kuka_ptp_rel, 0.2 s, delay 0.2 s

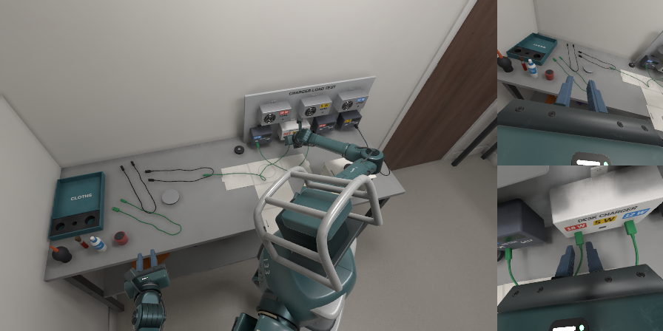R joints 101 120 -116 102 -130 46 51, 275 -702 78, 41 -49 -77, -76 -65 1, 23. L joints 119 71 -123 129 -119 15 36, 476 148 273, 64 -67 -38, -72 -70 1, 27. Torso joints 377. Base. Camera 88 312 1139, 23 -57 -79, -91 -42 3

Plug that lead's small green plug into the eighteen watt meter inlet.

R: PTP_REL {A1 -0.18, A2 0.11, A3 0.64, A4 0.44, A5 0.21, A6 0.55, A7 -0.11}
